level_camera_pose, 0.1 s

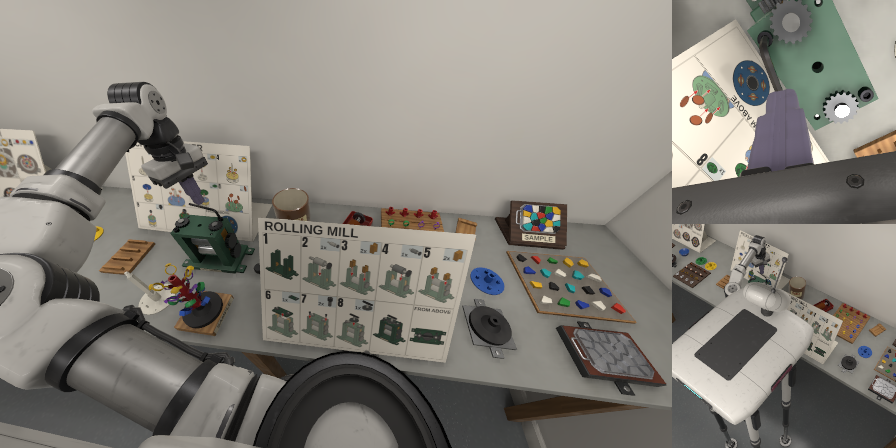R -353 364 445, 5 100 -2, -44 1 -90, 0. Base. Head 9 46. Camera 1458, 0 72 70, 100 0 0
R412591361505600498456501410000 B500500500 E500500

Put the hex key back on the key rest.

R416591360507600497456500410018 E499500
